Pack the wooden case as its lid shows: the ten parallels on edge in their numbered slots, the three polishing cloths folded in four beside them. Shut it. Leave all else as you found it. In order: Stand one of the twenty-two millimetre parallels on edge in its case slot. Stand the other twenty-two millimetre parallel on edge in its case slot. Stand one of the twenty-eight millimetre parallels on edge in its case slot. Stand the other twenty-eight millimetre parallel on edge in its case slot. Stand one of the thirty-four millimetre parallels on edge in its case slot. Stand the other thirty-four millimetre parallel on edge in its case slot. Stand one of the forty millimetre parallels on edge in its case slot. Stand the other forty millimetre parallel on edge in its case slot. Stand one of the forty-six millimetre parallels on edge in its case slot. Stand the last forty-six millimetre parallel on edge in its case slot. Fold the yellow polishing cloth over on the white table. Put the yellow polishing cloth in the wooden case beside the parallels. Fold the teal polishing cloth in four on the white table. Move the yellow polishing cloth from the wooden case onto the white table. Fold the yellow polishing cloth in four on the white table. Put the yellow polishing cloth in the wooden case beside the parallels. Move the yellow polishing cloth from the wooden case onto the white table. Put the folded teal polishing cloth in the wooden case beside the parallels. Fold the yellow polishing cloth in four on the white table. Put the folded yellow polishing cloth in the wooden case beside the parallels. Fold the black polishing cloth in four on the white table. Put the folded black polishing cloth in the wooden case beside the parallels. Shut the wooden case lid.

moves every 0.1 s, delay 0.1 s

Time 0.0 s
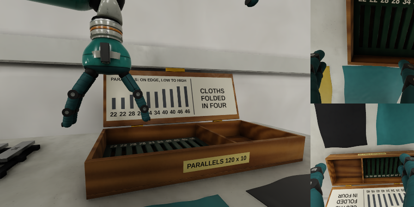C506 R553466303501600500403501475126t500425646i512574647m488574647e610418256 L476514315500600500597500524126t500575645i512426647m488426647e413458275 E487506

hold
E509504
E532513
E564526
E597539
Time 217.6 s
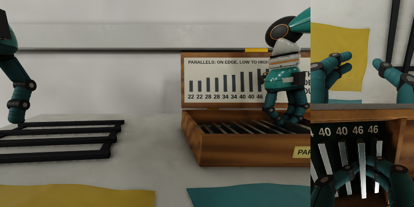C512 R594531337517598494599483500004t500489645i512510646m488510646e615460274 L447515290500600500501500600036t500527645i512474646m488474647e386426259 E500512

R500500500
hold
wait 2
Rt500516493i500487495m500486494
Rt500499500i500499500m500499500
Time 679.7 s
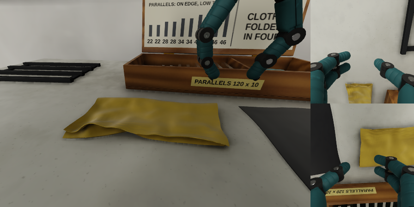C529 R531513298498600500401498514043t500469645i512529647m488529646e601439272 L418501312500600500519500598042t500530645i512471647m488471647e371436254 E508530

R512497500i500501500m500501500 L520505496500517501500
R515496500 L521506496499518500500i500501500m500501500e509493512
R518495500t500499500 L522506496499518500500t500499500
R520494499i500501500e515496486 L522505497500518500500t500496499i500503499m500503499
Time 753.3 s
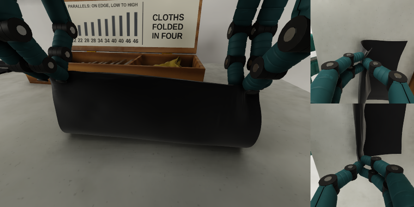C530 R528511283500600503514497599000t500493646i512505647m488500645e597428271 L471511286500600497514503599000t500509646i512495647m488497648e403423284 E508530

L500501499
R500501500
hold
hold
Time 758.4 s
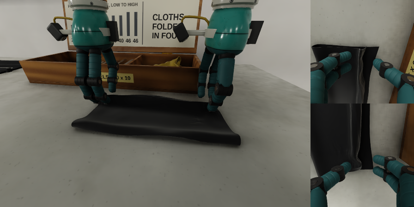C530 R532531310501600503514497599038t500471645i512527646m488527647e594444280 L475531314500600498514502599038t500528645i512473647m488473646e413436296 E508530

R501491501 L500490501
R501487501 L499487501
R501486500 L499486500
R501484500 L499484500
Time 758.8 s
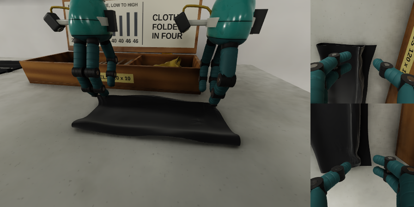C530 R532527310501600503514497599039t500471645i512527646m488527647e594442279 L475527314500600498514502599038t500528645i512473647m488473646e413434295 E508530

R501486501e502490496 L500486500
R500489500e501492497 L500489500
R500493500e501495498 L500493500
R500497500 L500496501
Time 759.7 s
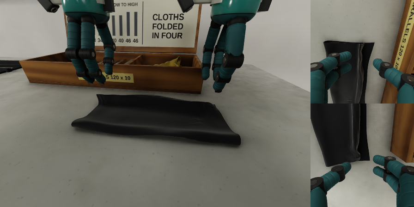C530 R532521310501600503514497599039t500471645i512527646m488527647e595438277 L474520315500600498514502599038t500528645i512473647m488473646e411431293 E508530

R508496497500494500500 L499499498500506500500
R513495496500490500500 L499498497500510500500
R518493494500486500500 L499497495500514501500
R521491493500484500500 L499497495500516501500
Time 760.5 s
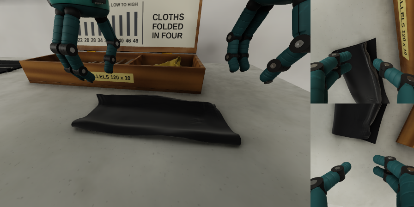C530 R546515305499600503476497597039t500471645i512527646m488527647e608437268 L474518311499600498550502587038t500528645i512473647m488473646e409430292 E508530

R523490493500482500500e517495481 L498496494499518500500
R523490493500482500500 L498496495499517500500
R522490493500482499500 L499497495500518500500
R522491493500482499500 L499498495500518501500
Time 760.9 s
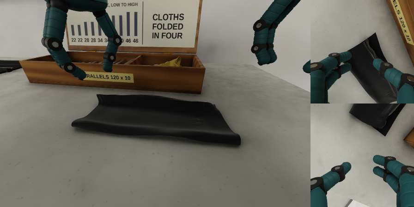C530 R557510302498600503450497587039t500471645i512527646m488527647e616435259 L473516309499600498572502570038t500528645i512473647m488473646e408430291 E508530

R521492494500482500500 L499500495500517501500
R521493495500483500500 L499501496500517500500
R520494495499483500500 L500502497500518500500e498499499
R519494495499482500500 L500502497500518500500
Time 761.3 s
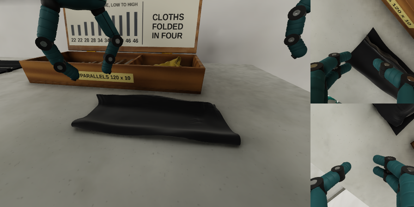C530 R566507299498600502429497570039t500471645i512527646m488527647e622436251 L472516307498600499588503548038t500528645i512473647m488473646e407431291 E508530

R519494496500482500500 L500503497500518500500
R519494496501482499500 L499503497500518500500
R519495496500482499500 L499503497500518500500
R519494496500482500500 L500503497500518500500
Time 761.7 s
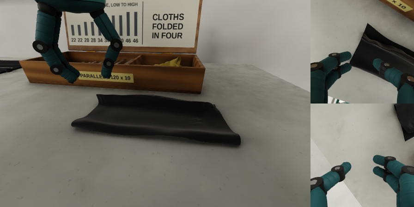C530 R574504297498600502412497548039t500471645i512527646m488527647e627436244 L472517305498600499598502522038t500528645i512473647m488473646e406431291 E508530

R519494496500482500500 L500503497500517500500
R519495496500483500500e505497485 L500503497500516500500
R516495496500485500500e504498487 L499503498500514500500e501498501
R512495497500488500500 L499502498500512500500
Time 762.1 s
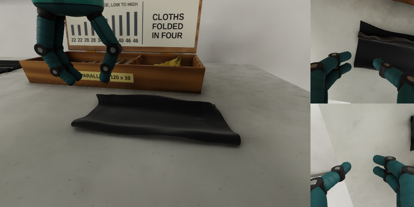C530 R583502295497600501403497524039t500471645i512527646m488527647e630436237 L472519304498600500600502496038t500528645i512473647m488473646e406433291 E508530

R508498498500492500500 L500501499500508501500
R504499499 L500501500500504500500
hold
hold
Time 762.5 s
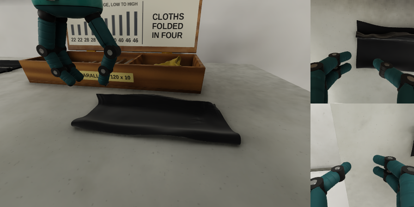C530 R586500294497600500401497514039t500471645i512527646m488527647e631437234 L472519304498600500599502486038t500528645i512473647m488473646e406432291 E508530

hold
hold
R499501501
R497501501500502500500 L501500500500502500500
R493502501500506500500 L501501500500506500500
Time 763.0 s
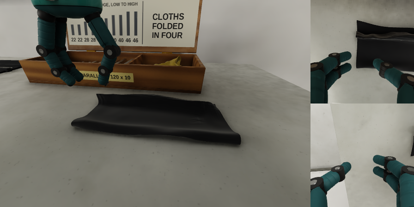C530 R585500294497600500401497515039t500471645i512527646m488527647e631437234 L472519304498600500599502486038t500528645i512473647m488473646e406432291 E508530

R488504502500509500500i500501500 L501501501500510501500
R483506503500513500500 L501502501500513501500
R480507504500515500500t500499500m500501500 L501502501500515500500t500501500m500499500
R479507504500516500500 L501502501500516500500
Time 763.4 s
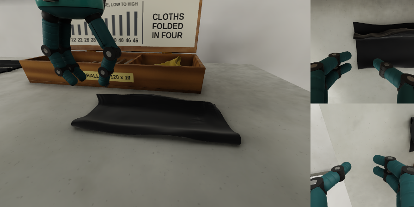C530 R580502295497600501404497528039t500471645i512527646m488527647e630436238 L473520304497600501596503472038t500528645i512473647m488473646e406433292 E508530

R479506504500516500500i500501500 L502503501500516500500
R479506504500516500500m500501500 L502503501500516500500
R479507504500517500500t500499500m500501500 L502502502500516500500i500499500
R479507504500517500500e488497518 L502502502500516500500
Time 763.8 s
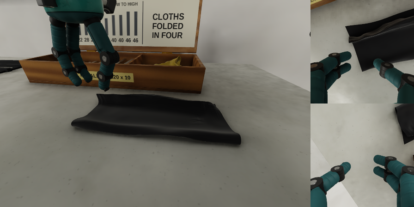C530 R571505297498600502413497550040t500471645i512528646m488528647e626436246 L473521305498600501586503450039t500529645i512473647m488472646e407434292 E508530

R479507504500516500500i500501500m500501500e488497517 L502502501500516500500
R478507504500516501500e487497517 L502502501500517500500
R479508504499516500500t500499500i500501500m500501500 L501504501500516500500t500501500i500499500m500499500
R479505504500516500500 L502501502501516500500
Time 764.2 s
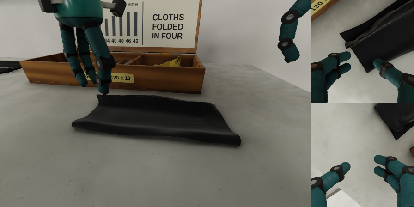C530 R561509299498600502429498570042t500470645i512529646m488529647e621436254 L474522305498600501571502430040t500529645i512472647m488472646e407436293 E508530

R479506504500516500500i500501500m500501500 L502502501500516500500
R479507504500517500500 L502502501500516500500t500501500e502500501
R479507504500517500500 L501503501500516500500
R479508503500517501500 L502502501500516500500
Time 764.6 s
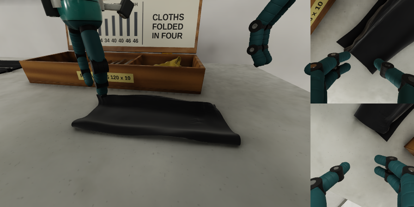C530 R552511301499600502448498586043t500469645i512530646m488530647e614435262 L475523306499600502552503414041t500530645i512471647m488471646e408437294 E508530

R480508503500516501500 L502502501500516500500i500499500m500499500
R481511502500516500500 L502502502500517500500
R481512502500516500500e483501514 L502502502500517500500
R481512502500517500500e483500513 L501503501500516500500
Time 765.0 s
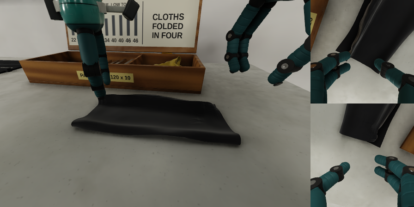C530 R543515302499600502471498596044t500469645i512530646m488530647e607436268 L476524306500600503528503404042t500530645i512471647m488471646e408438294 E508530

R481511501500517500500 L502503501500516500500t500501500i500499500m500499500
R481512501500516500500 L502503501500516500500
R482512502500515500500 L502502501500516500500
R484511501500514500500 L501502501500514500500
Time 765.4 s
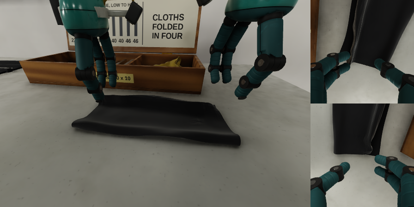C530 R535521303500600502496498600044t500469645i512530646m488530647e599438274 L477525307500600502504502400044t500531645i512470647m488470646e408439295 E508530

R487508500500511500500 L501501501500511500500
R492505500500507500500 L501500501500507500500
R496503500500504500500
hold
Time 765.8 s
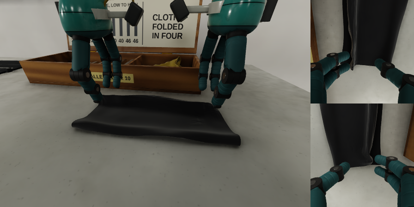C530 R529524303501600502513498599044t500469645i512530646m488530647e594439278 L477526307501600502487502401044t500531645i512470647m488470646e408440295 E508530

L500500500500500500500
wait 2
R500500501 L500501500
R500501501
R501503501 L500503500
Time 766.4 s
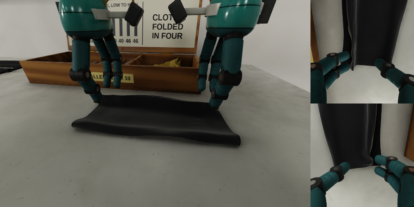C530 R529525304501600502514498599044t500469645i512530646m488530647e594440278 L477526307501600502486502401044t500531645i512470647m488470646e408440295 E508530

R501505502t500501500 L499504501
R501507503t500504499i500497499m500497499 L499505502
R501509503t500502500i500498500m500498500 L499506502e502500501
R501510503t500507498i500494499m500494499 L499507501
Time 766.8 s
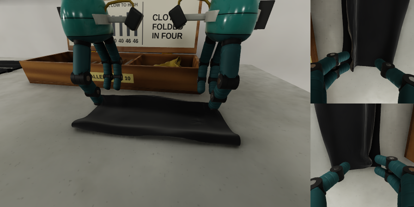C530 R529527304501600502514498599042t500470645i512530646m488529646e594441279 L477527308501600502486502401044t500531645i512470647m488470646e408441295 E508530

R501509502t500500501i500499501m500499501e500502501 L499506500
R500506501 L499505499
R500505499t500497501 L499506498
R500506497m500501500 L499506498
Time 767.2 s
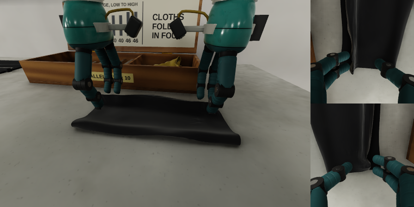C530 R530530305501600502514498599037t500473645i512527647m488527647e593442280 L476530308501600502486502401044t500531645i512470647m488470646e409441296 E508530

R500505497 L500504498
R499503496 L500504498
R499502495 L500504498
R499502494 L499503497
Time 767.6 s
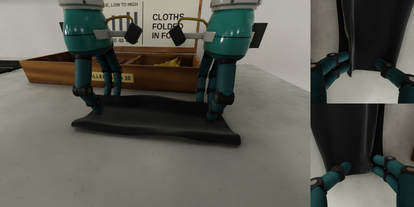C530 R529532304501600502514498599039t500471646i512527647m488528647e593443280 L476532307501600502486502401044t500531645i512470647m488470646e409442296 E508530

R500502494 L499502497
R500502494 L499502498
R499502495 L500502498
R499502495 L500502498
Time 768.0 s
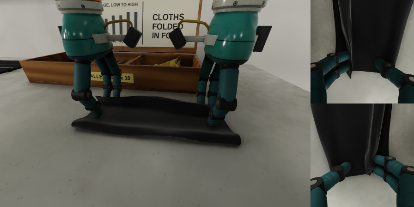C530 R529533301501600502514498599039t500471646i512527647m488528647e593443280 L476533306501600502486502401044t500531645i512470647m488470646e409443296 E508530

R499502495 L500502498
R500502496 L500502498
R500502497 L500502498
R500502497 L500502498
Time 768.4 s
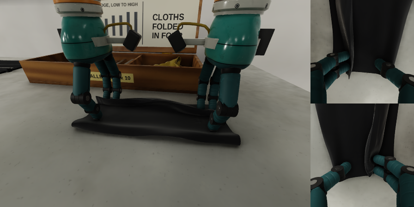C530 R529534299501600502514498599039t500471646i512527647m488528647e593444280 L476534305501600502486502401044t500531645i512470647m488470646e409443296 E508530

hold
R500501498 L500501499
hold
hold
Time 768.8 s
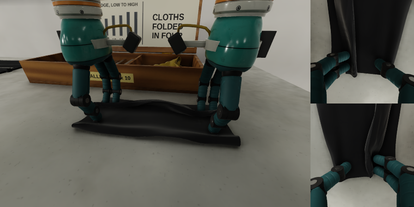C530 R529534298501600502514498599039t500471645i512528647m488528647e593444280 L476534304501600502486502401044t500531645i512470647m488470646e409444296 E508530

hold
R500501500 L500501500t500501500
R500502500m500499500 L500502500
Ri500500499
Rt500498500i500502499m500502500 Lt500504501i500498500m500497500
R500502501i500503500 L500501501t500505501
R500502502t500496500i500505500m500505500 L500501502t500508501i500496500m500495500
R500501503t500496500m500506500 L500502503t500508501
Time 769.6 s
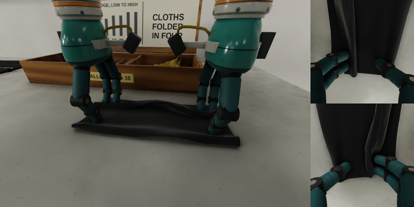C530 R529535299501600502514497599041t500470645i512529646m488528646e593444280 L476535305501600502486502401047t500532645i512468647m488468646e409444297 E508530

R500501503t500495500i500506500m500508500 L500502503t500508500i500496500m500496500
R501501503t500494500i500506501m500508501 L500502502t500508500i500496500
R501501503t500493500i500507501m500509501 L500502502t500509500i500495500m500496500
R500501503t500493500i500507501m500509501 L500501502t500508500
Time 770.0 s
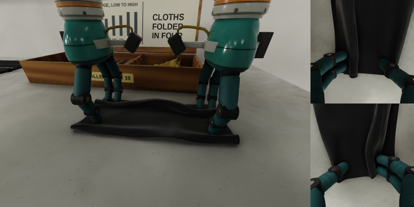C530 R529535300501600502514498599052t500465645i512534646m488534646e593444280 L476535306501600502486502401058t500539645i512464646m488464646e409444297 E508530

R500501503t500494500i500508500m500510500 L500501502t500508500i500495500m500495500
R501501503t500498500i500507500m500509500 L500501503t500506500
R501501503t500498500i500508499m500509500 L500501503t500506500i500495500m500495500
R501501504 L500501503
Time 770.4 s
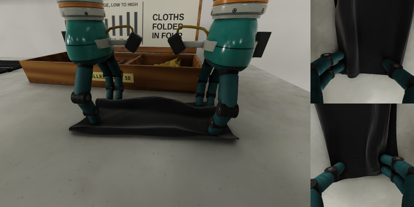C530 R529535301501600502514498599065t500459645i512541647m488542646e593444280 L476535307501600502486502401070t500546645i512460646m488459646e409444297 E508530

Rt500496500i500507499m500507500 L500501502t500505500i500496500m500496500
R500501503i500505500m500505500 L500501502i500497500
R500501504t500494500i500502500m500506500 L500501503t500505500i500496500m500496500
Rt500494500i500500501m500500501
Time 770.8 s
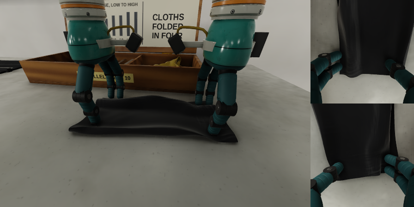C530 R529535302501600502514498599075t500456645i512547646m488549646e593445280 L476535308501600502486502401078t500551645i512456647m488456646e409444297 E508530

R500501502i500499501m500497500 L500501502t500502500
R500501502i500499501m500495500 Lt500500501
Rt500504500i500497500m500498500 L500501501i500499500
R500501500t500511500i500493500m500495500 Lt500498500
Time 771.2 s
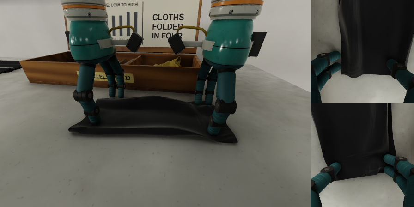C530 R529535303501600502514498599077t500452645i512545647m488547647e593445280 L477535308501600502486502401083t500553645i512453647m488453646e410445297 E508530

Rt500517499i500489500m500492500 Lt500497500
Rt500515499i500489500m500491500 Lt500496500
Ri500491500m500493500 Lt500496500
Rt500505500i500492500m500494500 Lt500495500
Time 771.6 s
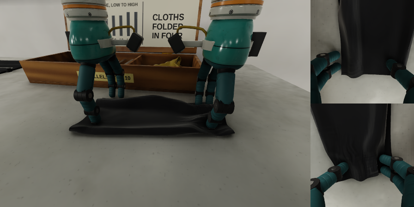C530 R529535303501600503514497599053t500468645i512537646m488540647e593445280 L477535308501600502486502401082t500552645i512453647m488453646e410445297 E508530

Rt500503500i500493500m500495500
Lt500496500
Rm500497500 Lt500496501
Ri500497500
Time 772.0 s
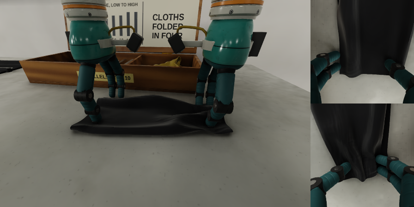C530 R529535303501600503514497599044t500472645i512531646m488534647e593445280 L477535308501600502486502401078t500549645i512453647m488453646e410445297 E508530

hold
R500500500t500500501 L500501501501500500500
R500498500
R500495500 Lt500498500
R501491500
R501489500t500501500m500499500e503489496
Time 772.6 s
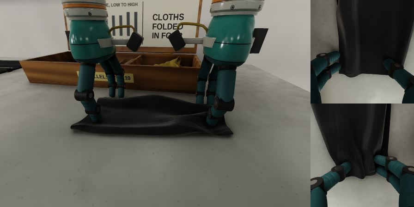C530 R529533303501600502514498599042t500472645i512529646m488533647e593444280 L477535308501600502486502401078t500548646i512453647m488453646e410444297 E508530

R503486500t500495500i500503500
R506484499t500487500i500512500m500507500 Lt500499500
R509484499t500482500i500517500m500513500
R509486500m500512500
